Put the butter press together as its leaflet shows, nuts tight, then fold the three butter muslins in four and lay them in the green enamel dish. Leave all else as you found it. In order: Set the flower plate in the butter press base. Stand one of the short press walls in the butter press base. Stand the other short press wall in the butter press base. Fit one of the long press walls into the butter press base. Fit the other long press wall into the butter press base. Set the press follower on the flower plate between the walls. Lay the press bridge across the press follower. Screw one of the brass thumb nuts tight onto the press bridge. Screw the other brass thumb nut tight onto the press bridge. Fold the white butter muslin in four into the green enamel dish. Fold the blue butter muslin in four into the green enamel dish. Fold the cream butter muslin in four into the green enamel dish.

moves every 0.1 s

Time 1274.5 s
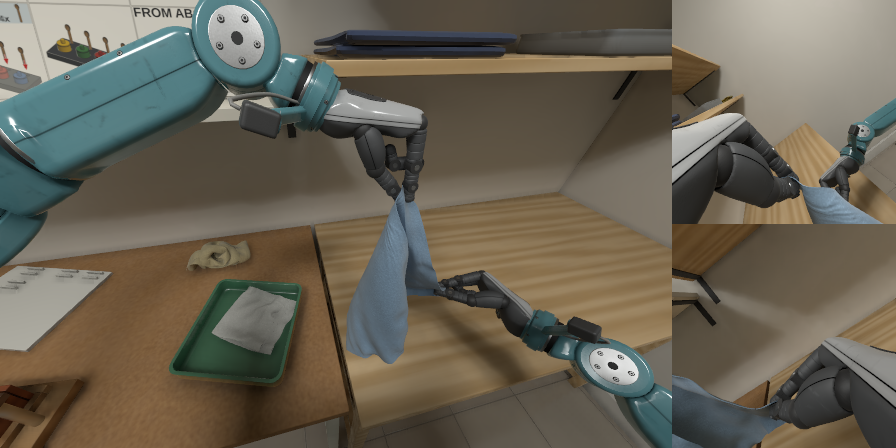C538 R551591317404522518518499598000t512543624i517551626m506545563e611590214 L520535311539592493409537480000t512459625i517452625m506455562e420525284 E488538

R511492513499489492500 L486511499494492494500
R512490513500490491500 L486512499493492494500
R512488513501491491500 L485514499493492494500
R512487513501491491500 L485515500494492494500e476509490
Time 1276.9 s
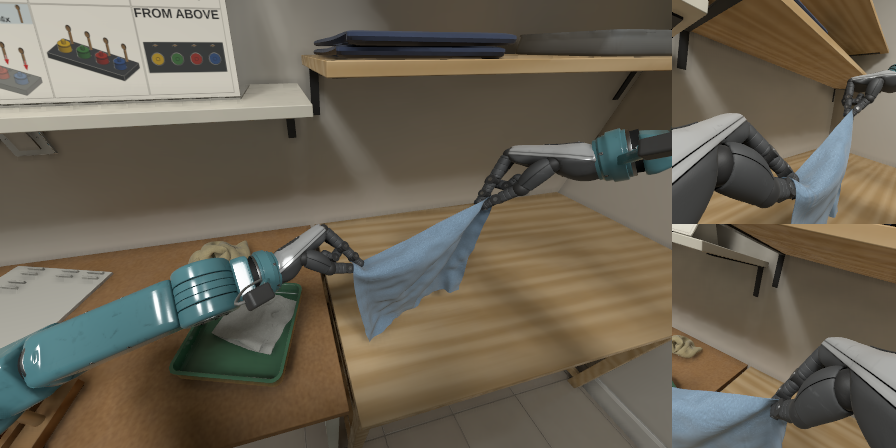C538 R564550333452588501471482594000t512544624i517551626m506545563e632548257 L508572315587549502482535408000t512460625i517452625m506455562e396574265 E488538

R495482498504502492500 L508512502493490494500
R494482497505502492500 L510512503493490493500
R492482497505502491500 L512512503493491493500
R492483497505502491500 L512512503493491493500
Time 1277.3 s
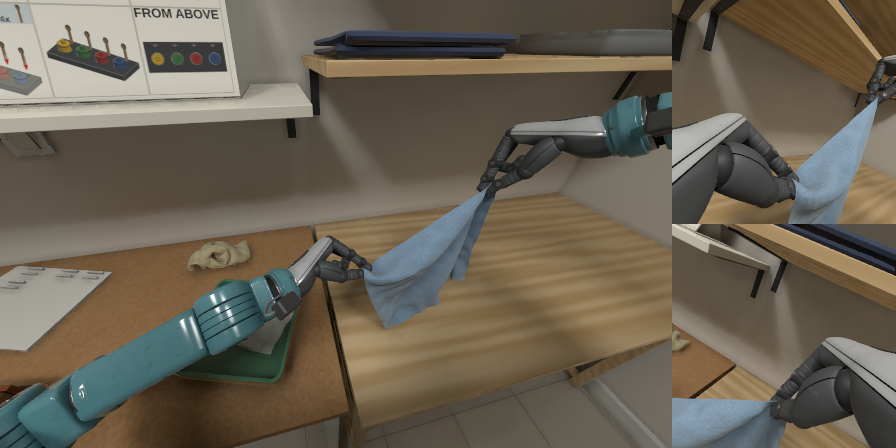C538 R561543332464593509471480594000t512544624i517552626m506545563e631540260 L513576317591541510499526403000t512460625i517452624m506455562e405588261 E488538

R492484497505502492500 L513510503494491494500
R492485496504502493500 L514510503494491494500
R492486496504502493500 L513509503494492495500
R492488497504502494500 L512508503495493495500e523515493
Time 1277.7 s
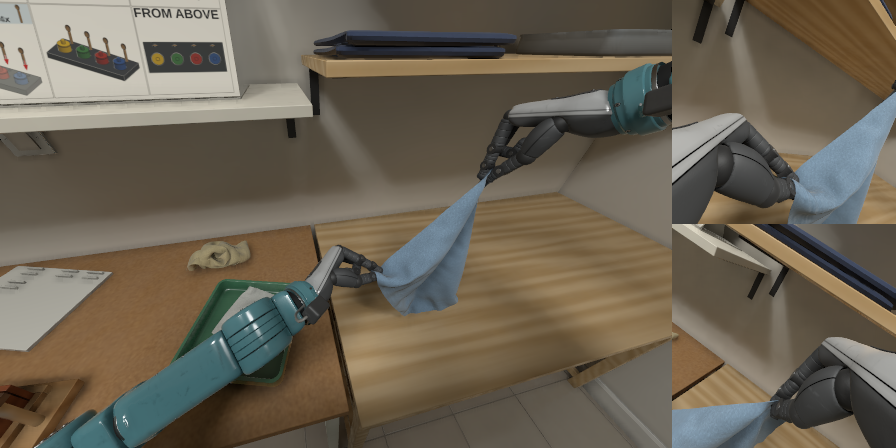C538 R558537331474595516472476593000t512544624i517552626m506545563e630532262 L518580318592535517512517402000t512460625i517452624m506455562e417599256 E488538

R493489497503501494500 L511506503496493496500
R493490497503501495500 L511506502496494496500
R494492497502501496500 L509504502497495497500
R495493498502501497500 L508504502497496498500
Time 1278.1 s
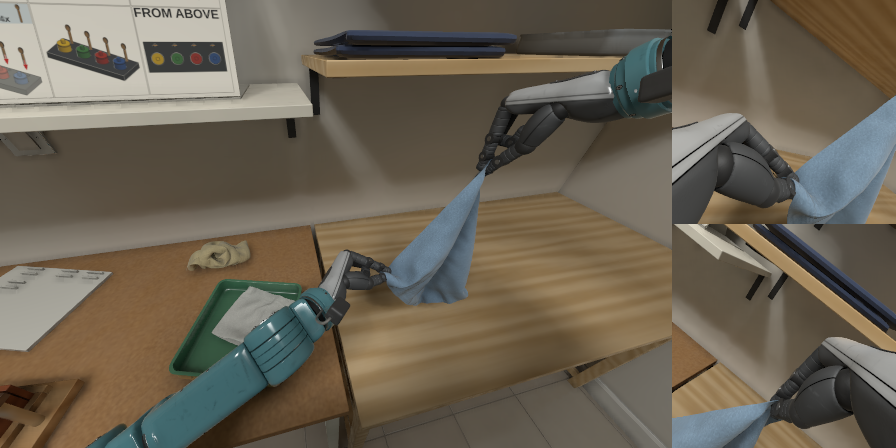C538 R556533330481596520472475593000t512544624i517552626m506545563e629525262 L523582319592531523521511403000t512460625i517452624m506455562e426604254 E488538

R496494499502500497500 L506503501498497498500
R497496499501500498500 L505503500498498498500
R498497499 L503502500499498499500
R499499499500500499500
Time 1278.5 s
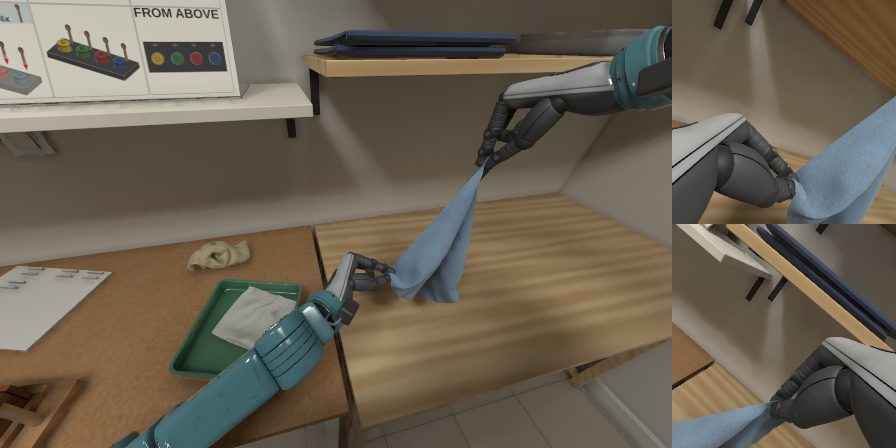C538 R555531329483596522471474592000t512544624i517552626m506545563e628522263 L524583320592529525524508403000t512460625i517452624m506455562e430606252 E488538

hold
hold
hold
hold
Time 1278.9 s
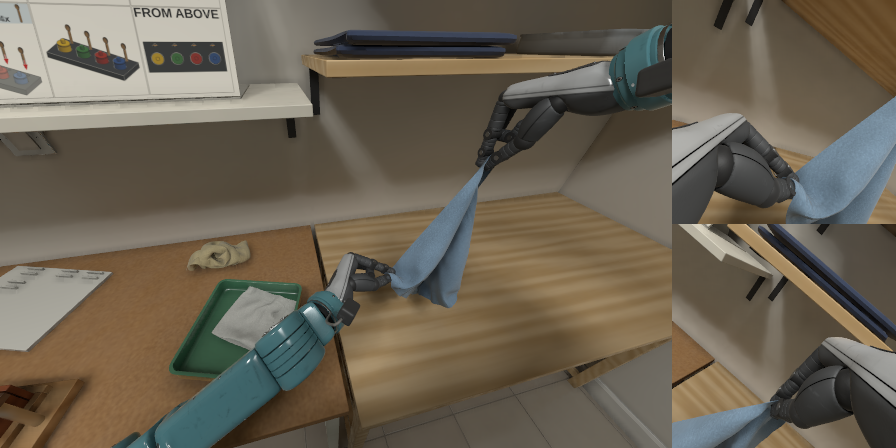C538 R555531329484596522471474592000t512544624i517552626m506545563e628521263 L524583320592529525524508403000t512460625i517452624m506455562e430606252 E488538

hold
hold
hold
hold
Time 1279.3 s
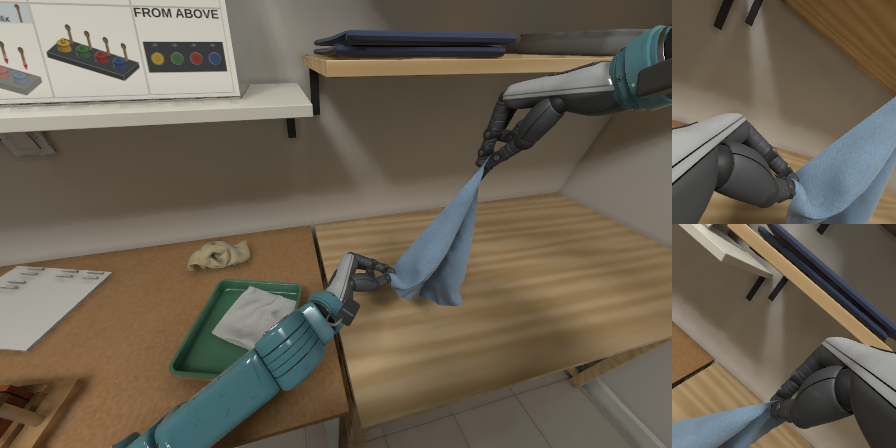C538 R555531329484596522471474592000t512544624i517552626m506545563e628521263 L524583320592529525524508403000t512460625i517452624m506455562e430606252 E488538

hold
hold
hold
hold
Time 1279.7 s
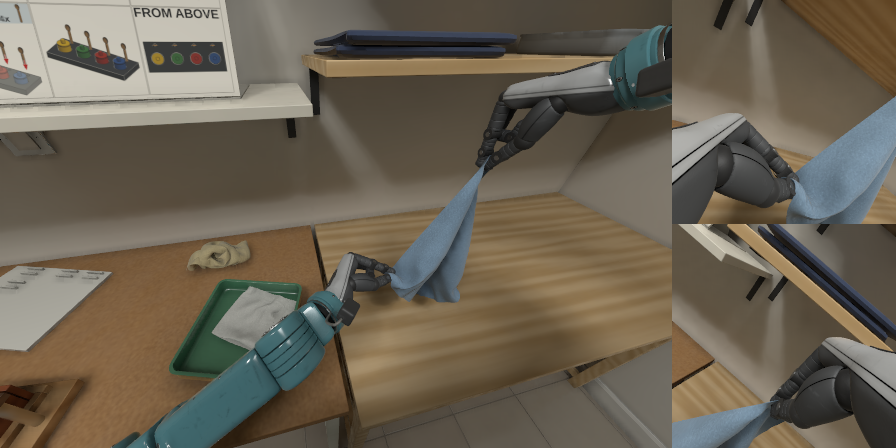C538 R555531329484596522471474592000t512544624i517552626m506545563e628521263 L524583320592530525524508403000t512460625i517452624m506455562e430606252 E488538

hold
hold
hold
hold
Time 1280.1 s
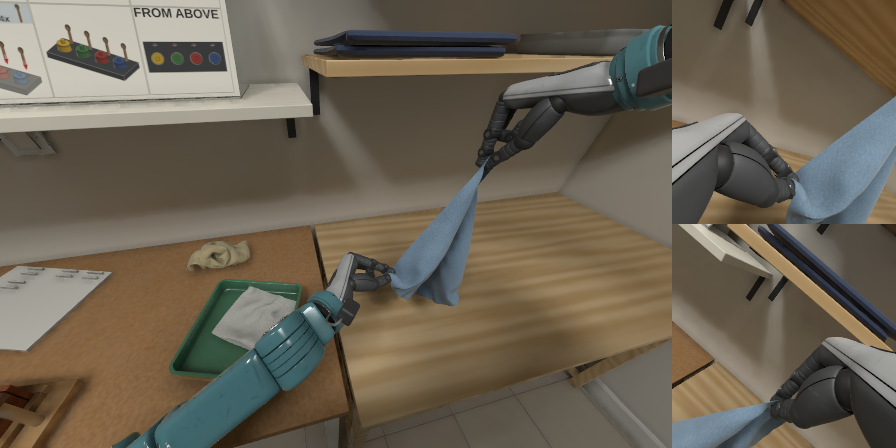C538 R555531329484596522471474592000t512544624i517552626m506545563e628521263 L524583320592530525524508403000t512460625i517452624m506455562e430606252 E488538

hold
hold
hold
hold
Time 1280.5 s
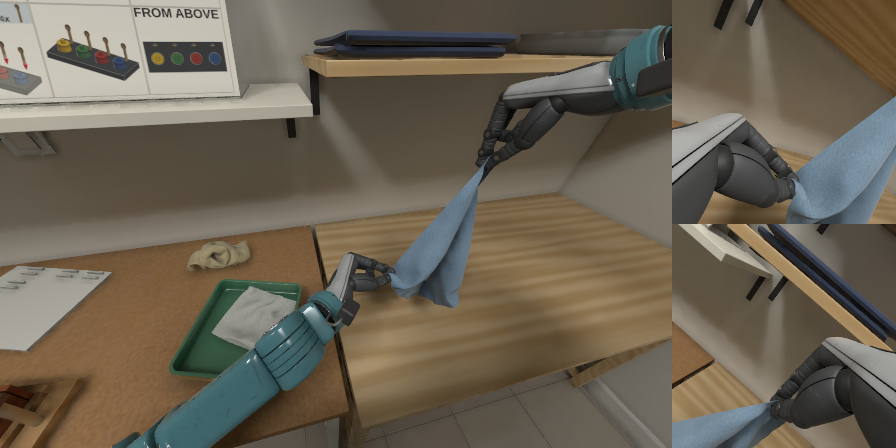C538 R555531329484596522471474592000t512544624i517552626m506545563e628521263 L524583320592530525524508403000t512460625i517452624m506455562e430606252 E488538

hold
hold
hold
hold
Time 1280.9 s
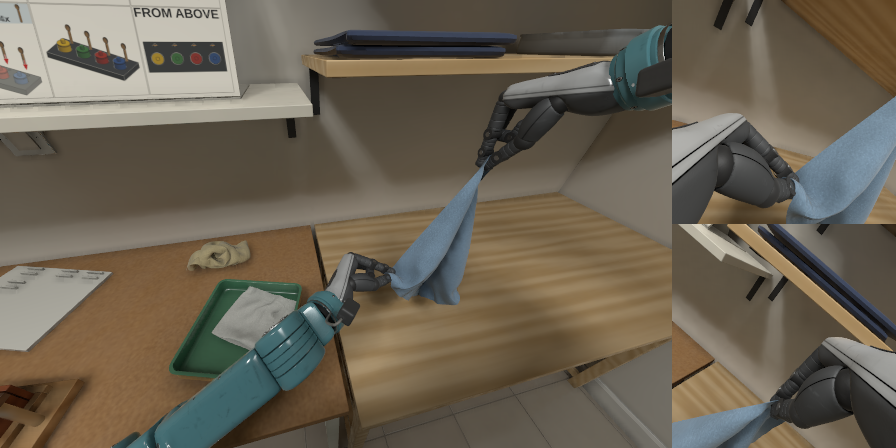C538 R555531329484596522471474592000t512544624i517552626m506545563e628521263 L524583320592529525524508403000t512460625i517452624m506455562e430606252 E488538

hold
hold
hold
hold
Lt506468486i506528484
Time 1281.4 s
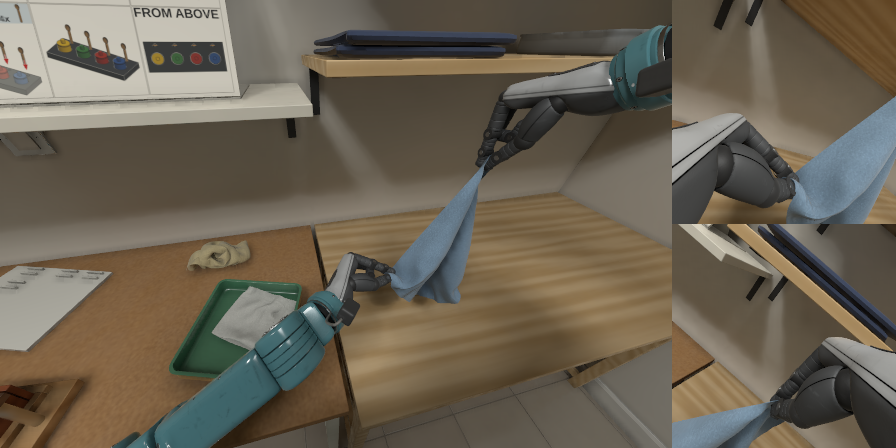C538 R555531329484596522471474592000t512544624i517552626m506545563e628521263 L524583320592529525524508403000t512460625i517452624m506455562e430606252 E488538

Lt505478491i502513494m500501503
Lt504496499i500493502m500502521
Lt502518502i500463504m498483550
Lt504541501i501448501m498448557
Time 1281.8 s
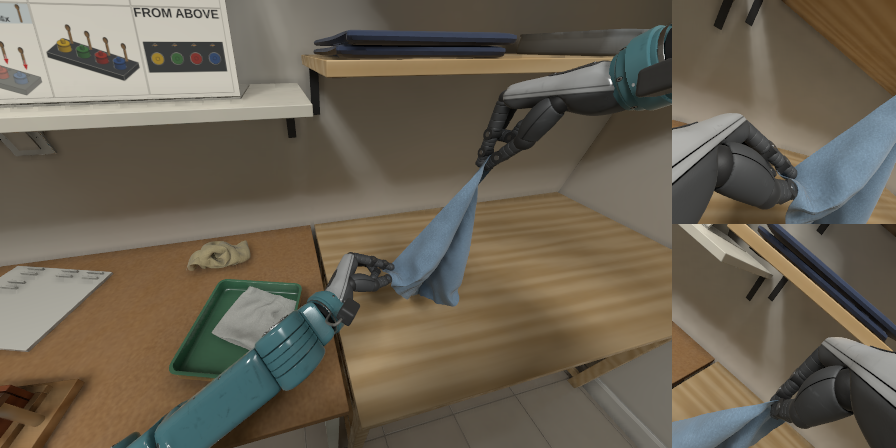C538 R555531329484596522471474592000t512544624i517552626m506545563e628521263 L524583320592530525524508403011t514467626i518431629m505452600e430606252 E488538

Lt502550498i503457498m498442540
Lm500458513
Li502489497m500483500
Lt500507498m500490499
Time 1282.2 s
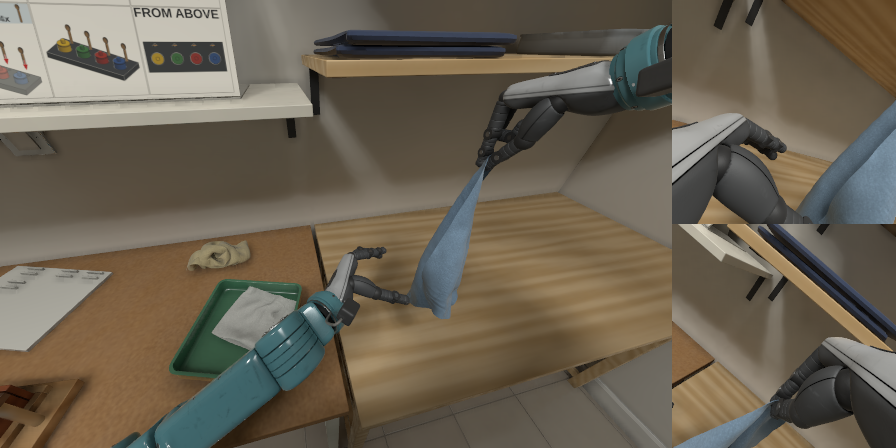C538 R555531329484596522471474592000t512544624i517552626m506545563e628521263 L524583320592530526524508403096t515510623i521399626m504399625e430606252 E488538

hold
Lt500497501i499500500m500502500
L499503500499500499500t500489501i500507501m500510500
L497509499498499498500t500484501i500512501m500512500
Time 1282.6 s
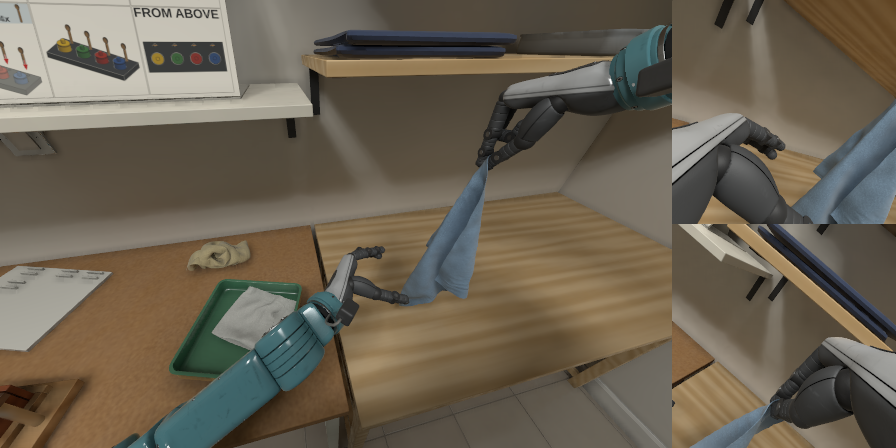C538 R555531329484596522471474592000t512544624i517552626m506545563e628521263 L524584320592529525524507403089t515505624i521400626m504402625e430606251 E488538

L495514498498497498500t500487500i500512500m500512500
L495515497497496497500t500489500i500510500m500512500
L495514498497496497500t500488500i500511500m500512500
L495514498498497498500t500486500i500511500m500512500
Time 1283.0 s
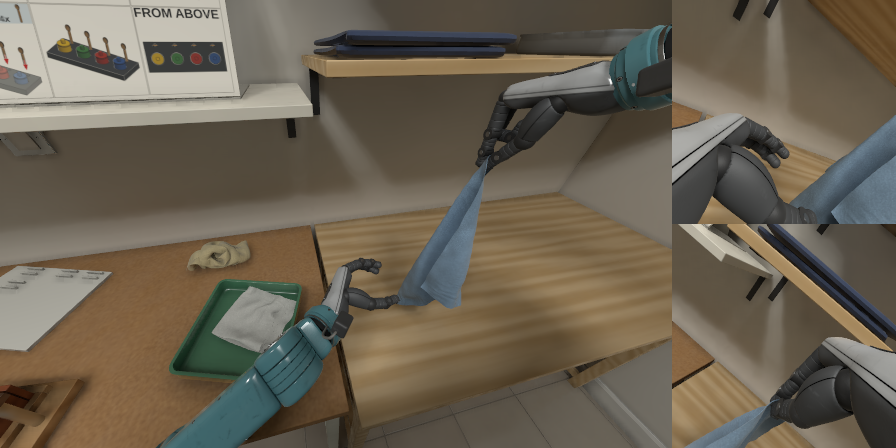C538 R555531329484596522471474592000t512544624i517552626m506545563e628521263 L522590319592526529530502404058t515489624i521415626m504417625e431609245 E488538

L497510499499498499500t500488500i500510500m500512500e498503493
L499504499499499499500t500490500i500511500m500512500
Lt500491500i500512500m500507500
Lt500498500i500506500m500505500
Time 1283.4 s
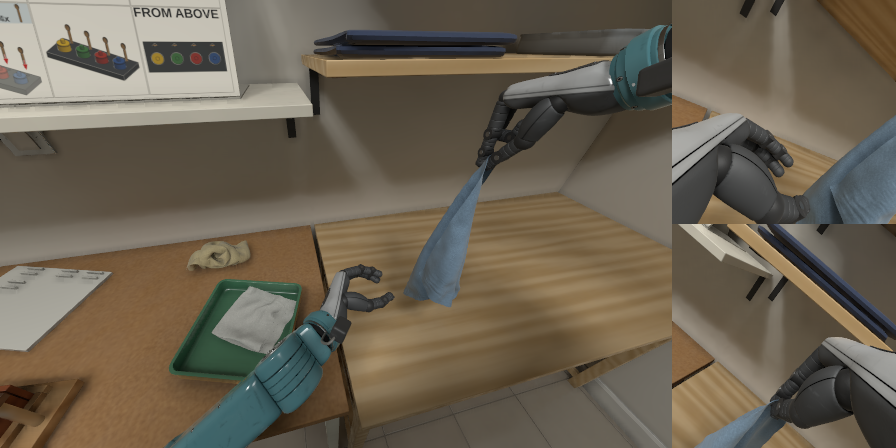C538 R555531329484596522471474592000t512544624i517552626m506545563e628521263 L521592318592526530531501405032t515476624i521429626m504429625e430610243 E488538

Lt500497500i500505500m500503500
Lt500497499i500504499
Lt500501500i500502500
Lt500498500i500503500m500501500
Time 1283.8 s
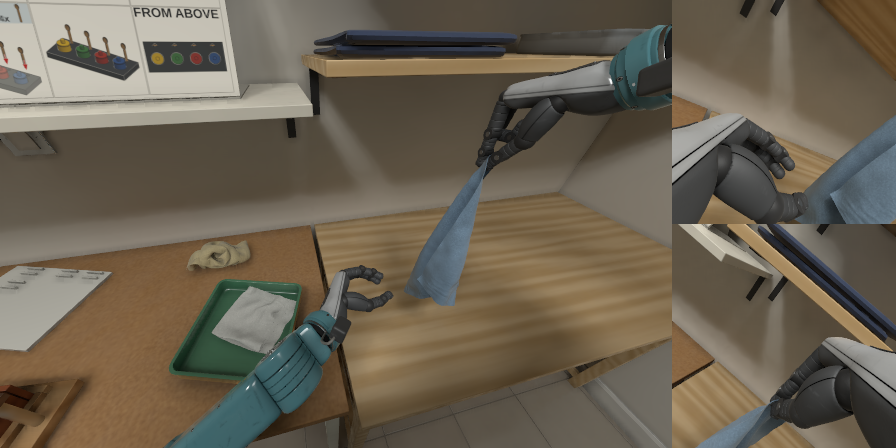C538 R555531329484596522471474592000t512544624i517552626m506545563e628521263 L521592318592526530531501405028t515475624i521432625m504432625e430610243 E488538

Lt501490498i500507498m500504499
Lt500499500i500499500m500501500
Li500497500m500499500
hold
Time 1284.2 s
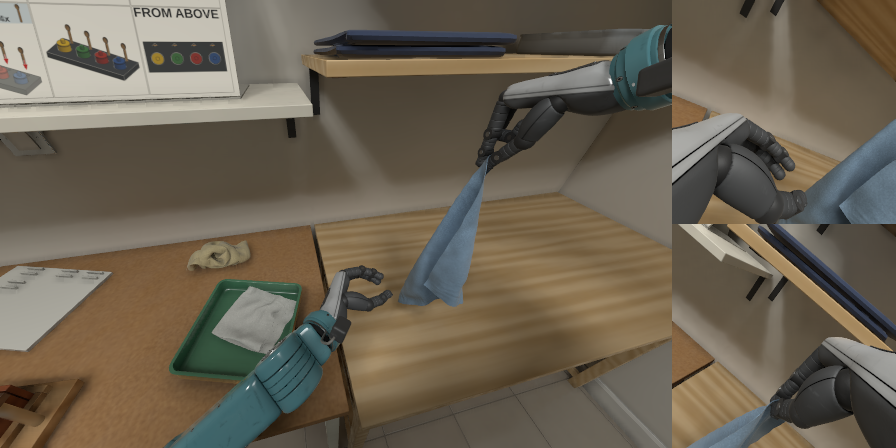C538 R555531329484596522471474592000t512544624i517552626m506545563e628521263 L521592318592526530531501405025t515473624i521433625m504433625e430610243 E488538

hold
hold
hold
hold
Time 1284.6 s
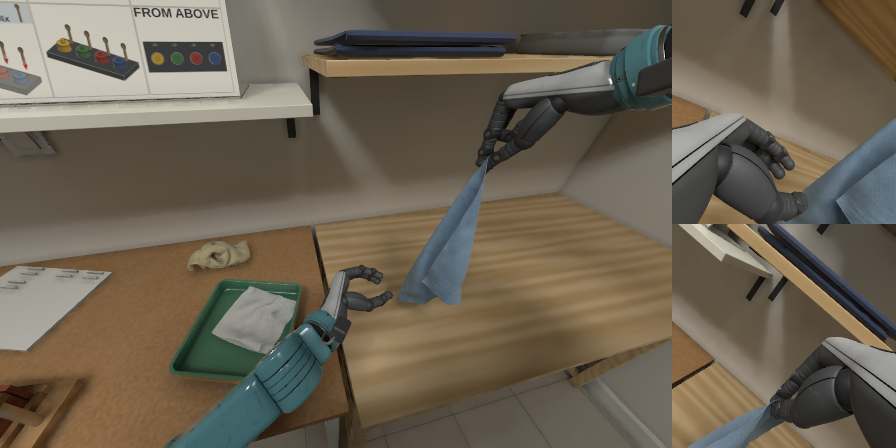C538 R555531329484596522471474592000t512544624i517552626m506545563e628521263 L521592318592526530531501405027t515474624i521432625m504432625e430610243 E488538

hold
hold
hold
hold
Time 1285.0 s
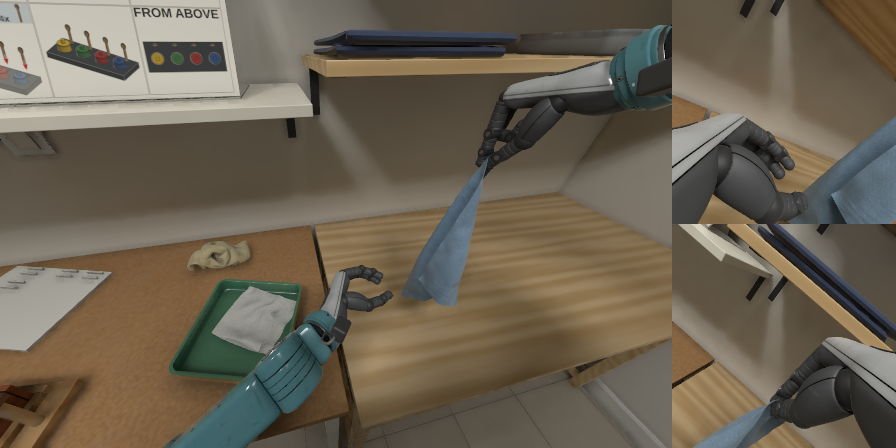C538 R555531329484596522471474592000t512544624i517552626m506545563e628521263 L521592318592526530531501405027t515474624i521432625m504432625e430610243 E488538

hold
hold
hold
hold
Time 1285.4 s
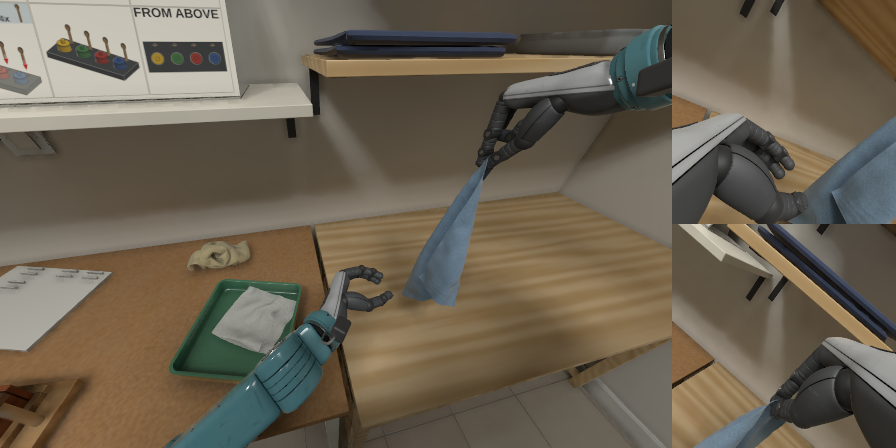C538 R555531329484596522471474592000t512544624i517552626m506545563e628521263 L521592318592526530531501405027t515474624i521432625m504432625e430610243 E488538

hold
hold
hold
hold
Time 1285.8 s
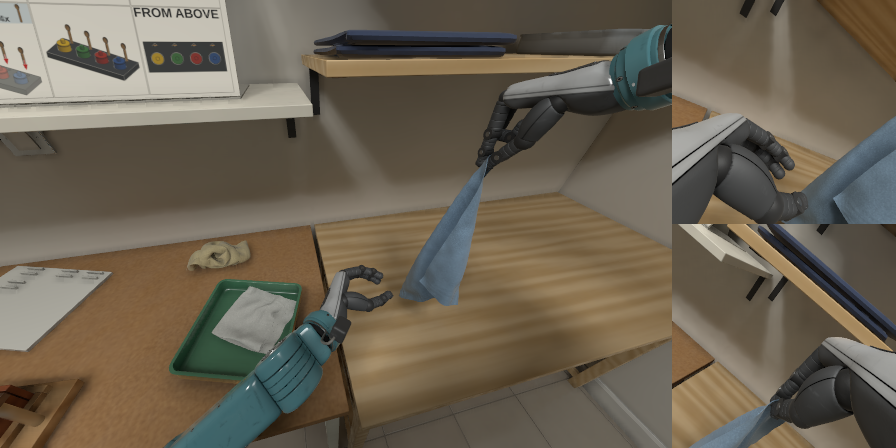C538 R555531329484596522471474592000t512544624i517552626m506545563e628521263 L521592318592526530531501405027t515474624i521432625m504432625e430610243 E488538

hold
hold
hold
hold
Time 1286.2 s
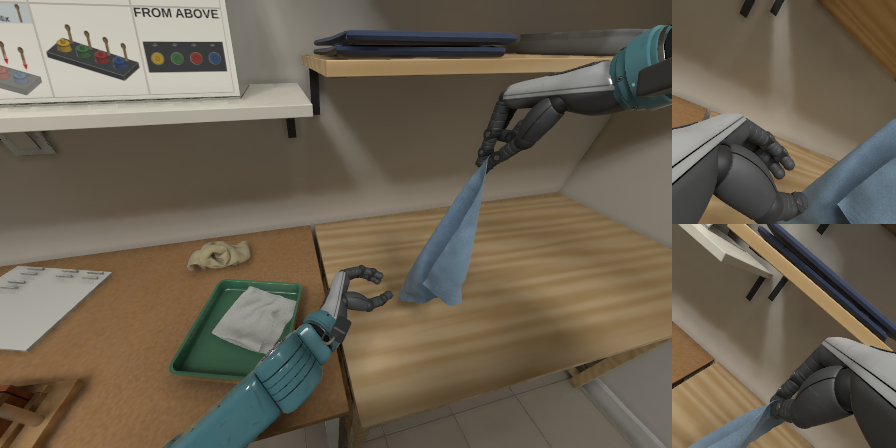C538 R555531329484596522471474592000t512544624i517552626m506545563e628521263 L521592318592526530531501405027t515474624i521432625m504432625e430610243 E488538

hold
hold
hold
hold
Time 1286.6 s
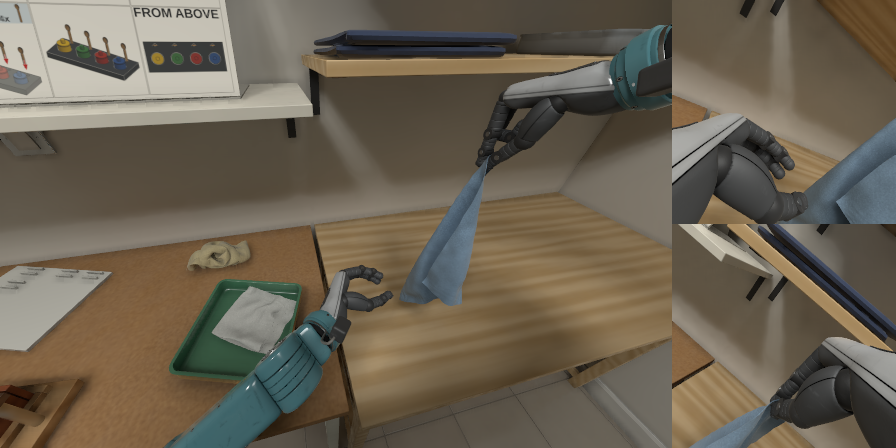C538 R555531329484596522471474592000t512544624i517552626m506545563e628521263 L521592318592526530531501405027t515474624i521432625m504432625e430610243 E488538

hold
hold
hold
hold
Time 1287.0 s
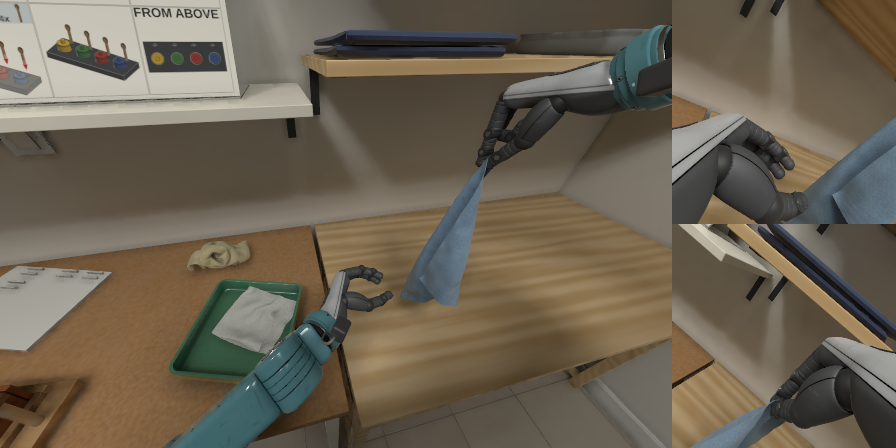C538 R555531329484596522471474592000t512544624i517552626m506545563e628521263 L521592318592526530531501405027t515474624i521432625m504432625e430610243 E488538

hold
hold
hold
hold
hold
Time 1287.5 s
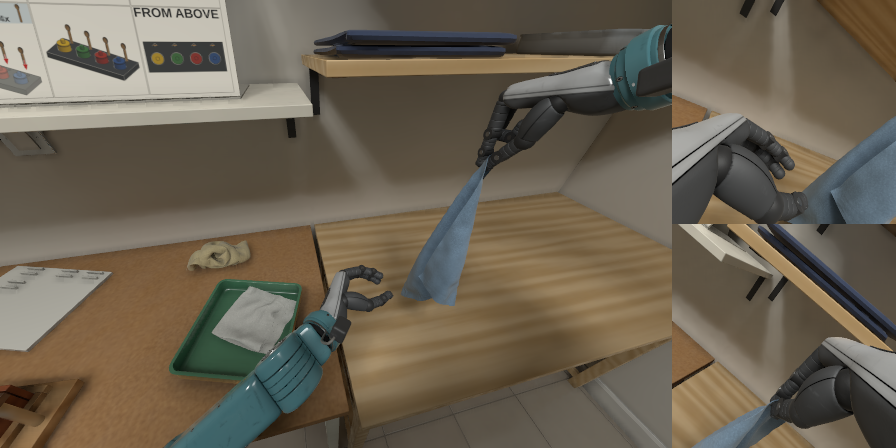C538 R555531329484596522471474592000t512544624i517552626m506545563e628521263 L521592318592526530531501405027t515474624i521432625m504432625e430610243 E488538

L501500502500502500500t500499500i500501500m500501500
L501500503500504500500t500498500
L502500504500506500500t501489498i500506499m500504499
L504500505500508500500t500499500i500501500m500501500
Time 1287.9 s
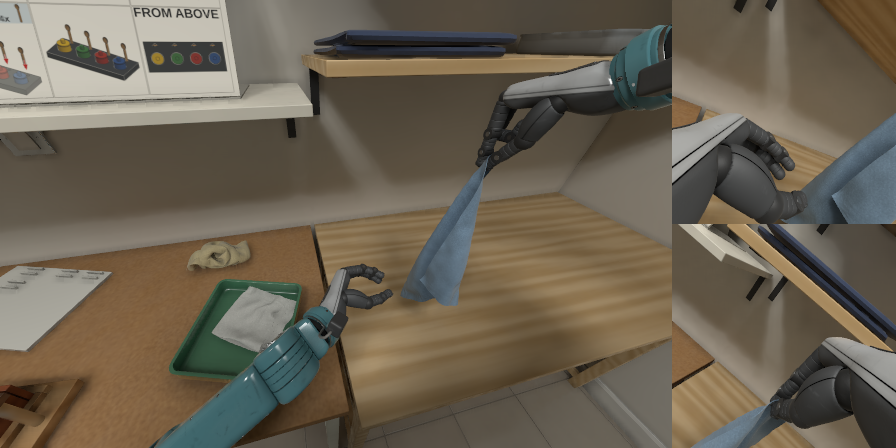C538 R555531329484596522471474592000t512544624i517552626m506545563e628521263 L522592319593526525526501403022t515471624i521434625m504433625e428608246 E488538

L505499506500510500500t501490498i500506499m500504499
L505499507500511499500t500503501i500500501m500501501
L505499508500512499500t500496499i500503500m500502500
L506500508500512500500t499505502i500498501m500499501
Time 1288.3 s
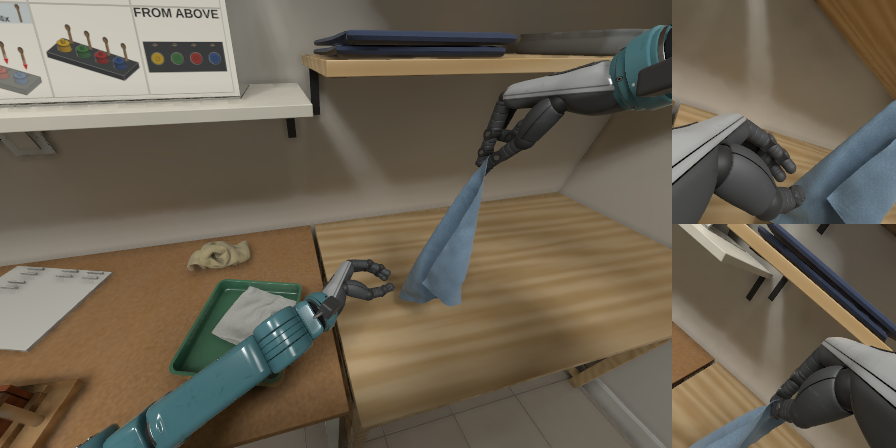C538 R555531329484596522471474592000t512544624i517552626m506545563e628521263 L525591322596525510510501401016t516467623i521437625m504436625e422602255 E488538

L505500508500512500500t499504501
L506499508499512500500
L505499508499512500500
L506499507500512500500
